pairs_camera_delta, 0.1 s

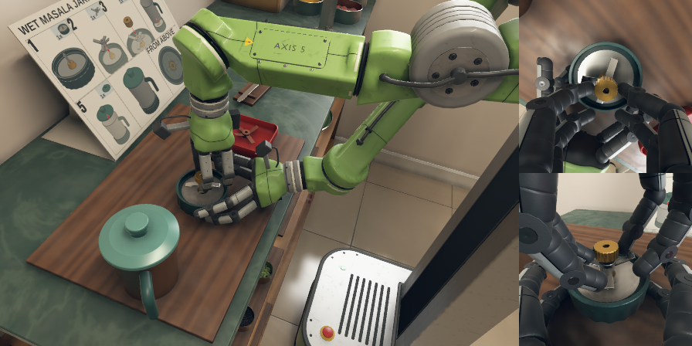R -97 31 703, -98 15 13, -1 -71 71, 126, tips 18 -73 147, 18 70 148, -18 56 145, -18 -51 146. L -88 2 684, -7 69 72, -33 -69 64, 25, tips 18 20 147, 18 -21 147, -18 -20 146, -18 20 146. Base. Camera 568, 7 -70 -71

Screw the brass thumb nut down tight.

R: position x=+1 y=+4 z=+6 rotation rx=+0.3 ry=+0.3 rz=-0.4 thumb thumb_x=+0 thumb_y=+0 thumb_z=+0 index index_x=+0 index_y=+0 index_z=+0 middle middle_x=+0 middle_y=-25 middle_z=+0 ring ring_x=+0 ring_y=+24 ring_z=-1 | L: position x=+0 y=+4 z=-3 rotation rx=-1.2 ry=+11.9 rz=+12.0 grip=-18 thumb thumb_x=+0 thumb_y=-18 thumb_z=-7 index index_x=+0 index_y=+25 index_z=-10 middle middle_x=+0 middle_y=+24 middle_z=-10 ring ring_x=+0 ring_y=-24 ring_z=-10 | base forward=+0 left=+0 turn_left=+0.0
